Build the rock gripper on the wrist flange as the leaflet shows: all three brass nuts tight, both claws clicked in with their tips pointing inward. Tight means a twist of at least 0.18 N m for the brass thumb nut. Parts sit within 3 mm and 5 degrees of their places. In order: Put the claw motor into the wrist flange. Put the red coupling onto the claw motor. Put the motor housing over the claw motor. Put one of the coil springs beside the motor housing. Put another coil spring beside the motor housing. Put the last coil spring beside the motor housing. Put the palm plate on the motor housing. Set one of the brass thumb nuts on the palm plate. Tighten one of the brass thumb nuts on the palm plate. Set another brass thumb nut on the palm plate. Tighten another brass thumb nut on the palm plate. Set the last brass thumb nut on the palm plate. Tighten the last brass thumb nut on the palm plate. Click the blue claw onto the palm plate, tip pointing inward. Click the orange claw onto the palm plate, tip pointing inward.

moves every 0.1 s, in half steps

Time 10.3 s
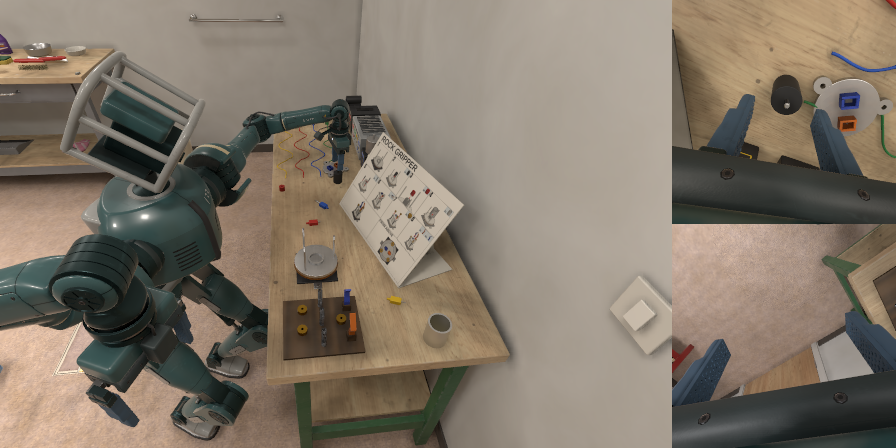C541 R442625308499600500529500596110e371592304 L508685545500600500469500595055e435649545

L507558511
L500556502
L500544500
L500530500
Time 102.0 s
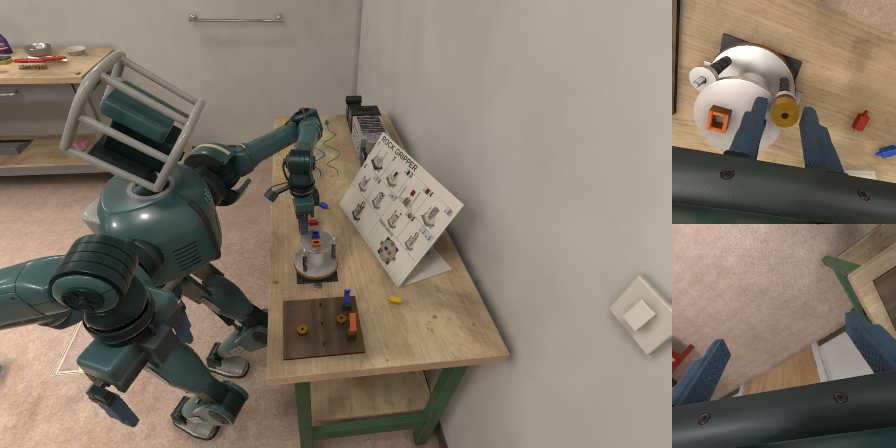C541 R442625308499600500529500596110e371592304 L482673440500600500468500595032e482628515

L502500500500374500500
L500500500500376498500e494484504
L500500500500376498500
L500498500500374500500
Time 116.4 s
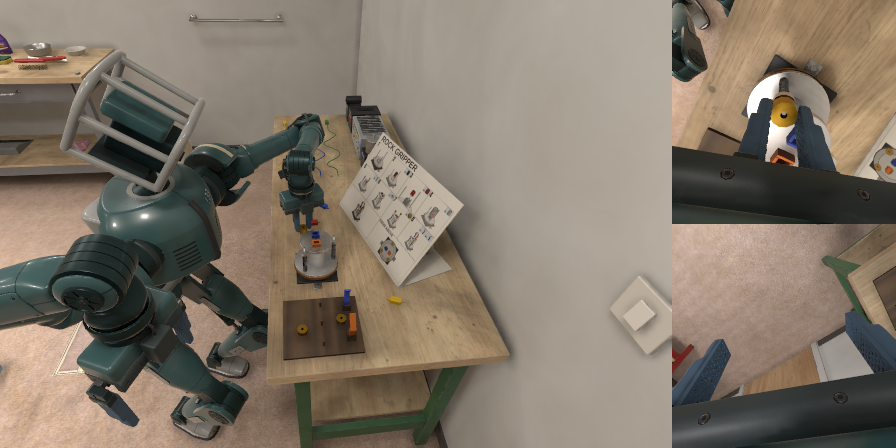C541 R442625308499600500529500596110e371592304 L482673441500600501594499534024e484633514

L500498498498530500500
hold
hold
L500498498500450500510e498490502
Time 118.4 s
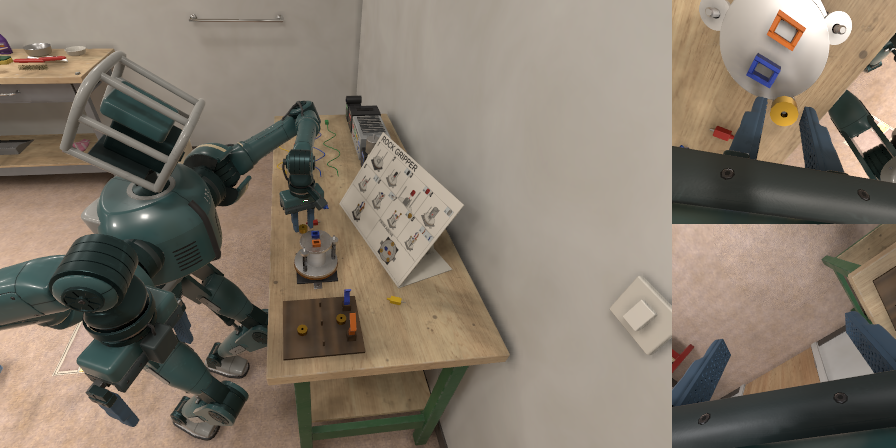C541 R442625308499600500529500596110e371592304 L482673440500600501415501448033e480623515

L500500500500374500500
L500500500502376500500e492480501
L500500500502374500500
L500498500500374498500
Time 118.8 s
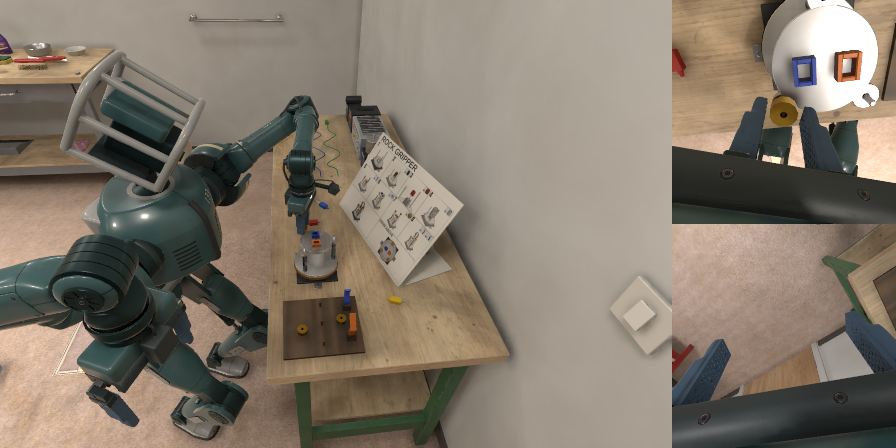C541 R442625308499600500529500596110e371592304 L482673440500600501488501401033e478619515

L500500500500374498500
L500500500500374500500e492482499
L500500500500390500482
L500500500500476500500
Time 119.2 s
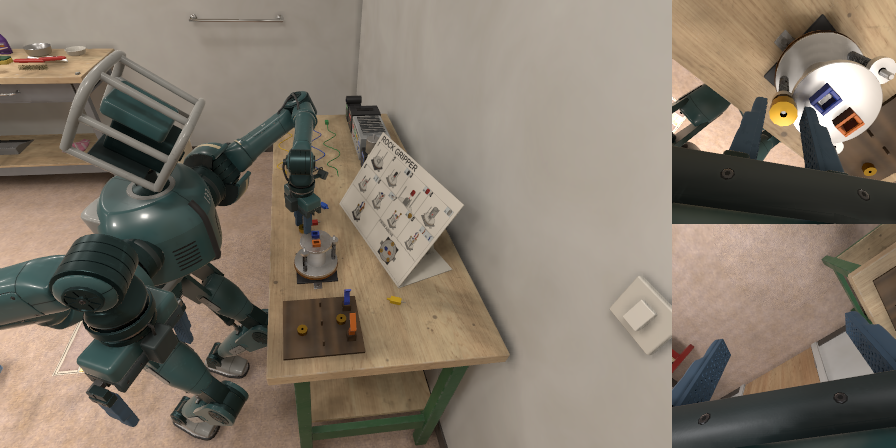C541 R442625308499600500529500596110e371592304 L482672440500600500567500426029e477616515

L500500500500566500500
L500500498500614502500
L500500500500624500500e506514498
L500500500500628500500
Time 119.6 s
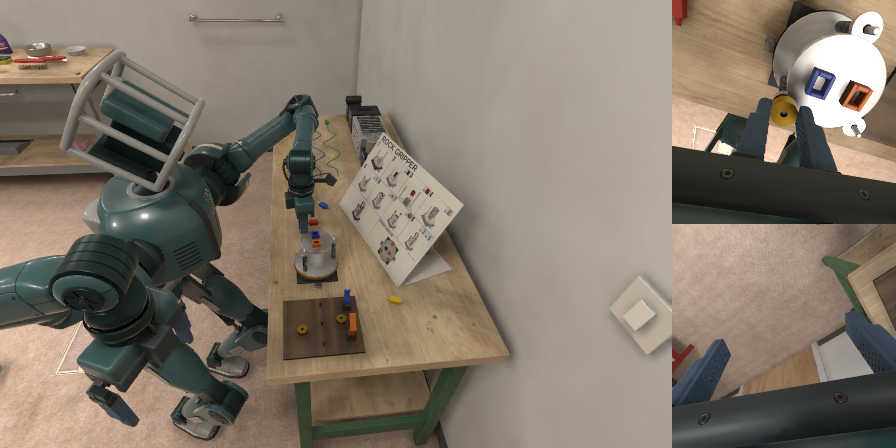C541 R442625308499600500529500596110e371592304 L482672441500600501511501401025e478619515

L500500500500628500500
L500500500500626502500e506514500
L500500500500626502500
L500500500498624502500
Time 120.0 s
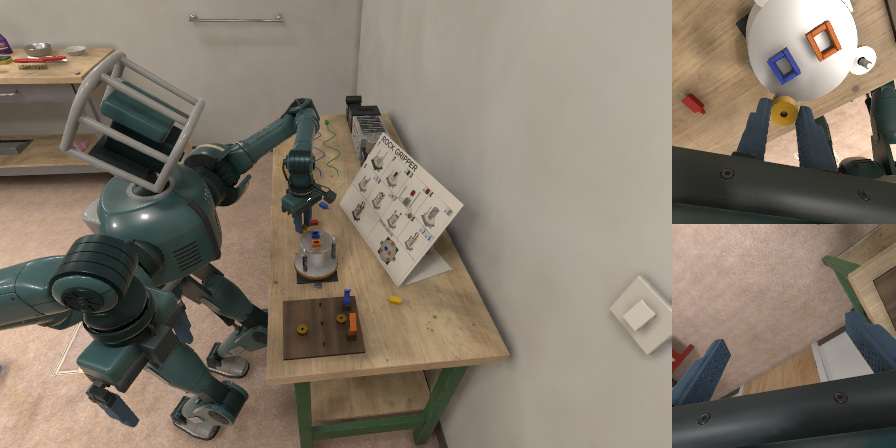C541 R442625308500600500529500596110e371592304 L482673440500600501428501430025e479622515

L500500500498624502500e504512500
L500500500498626502500
L500500500500626500500
L500500500500624500500
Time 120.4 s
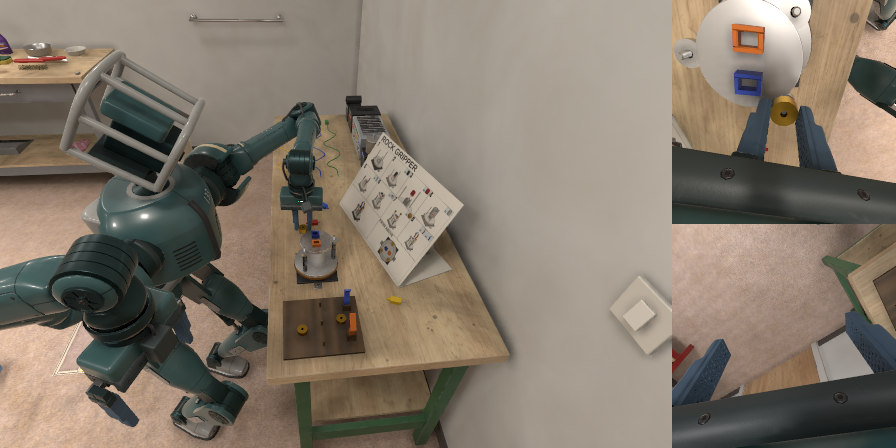C541 R442625308499600500529500596110e371592304 L482673440500600500401500512025e480625515

L500500500500626502500e504510498
L502500500500628502500
L502500500500626502500
L502500500500626500500e504510498
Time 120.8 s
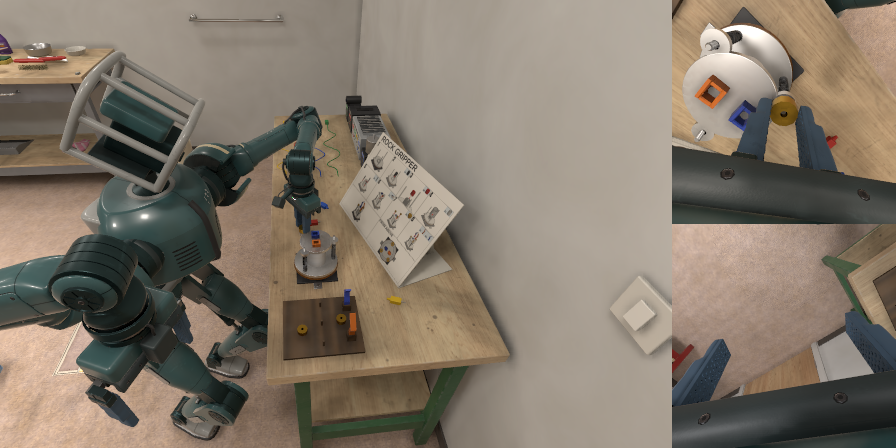C541 R442625308500600500529500596110e371592304 L482673440500600500447500585025e481628515

L502500500500626500500
L500500500500628500500
L500500500500620502500
L500500500500592500500
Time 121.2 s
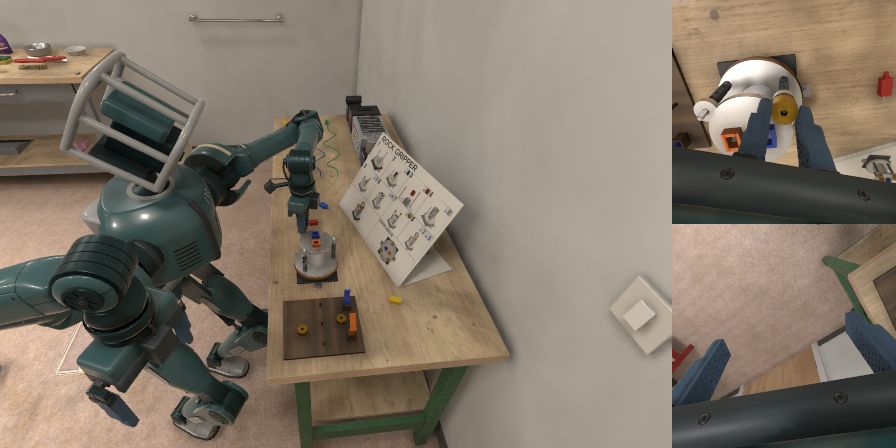C541 R442625308499600500529500596110e371592304 L482673440500600500532500595025e482631514

L500500500500496500500
hold
hold
hold
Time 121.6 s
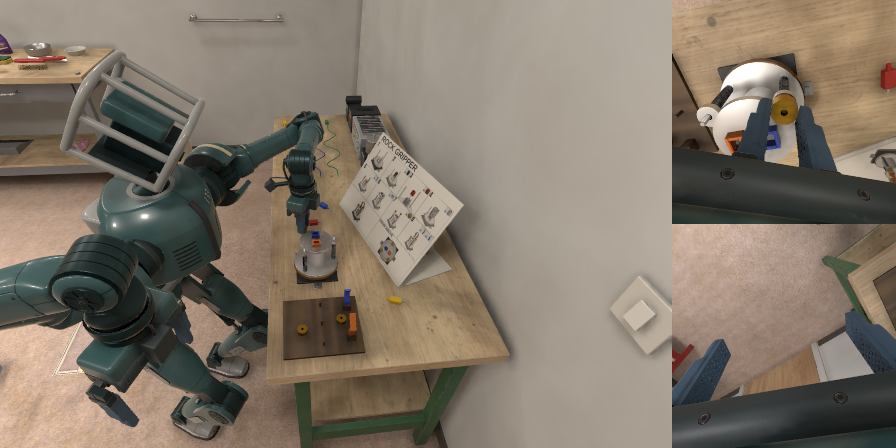C541 R442625308499600500529500596110e371592304 L482673440500600500530500595024e483631514

hold
L500500500500538500500
L500500500500576500500e500500502
L500500500500598500500
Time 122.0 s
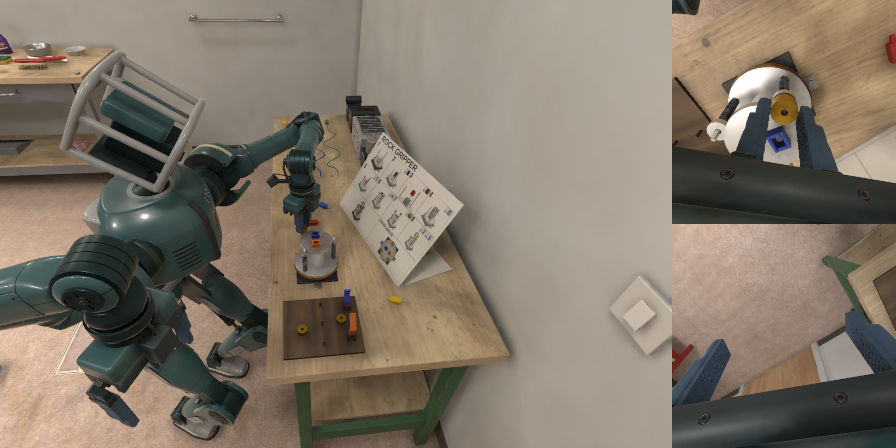C541 R442625308499600500529500596110e371592304 L482673440500600500560500580026e483632514

L500500502500598500500
L500500502500598500500
L500500500500590500500
L502500500500562500500
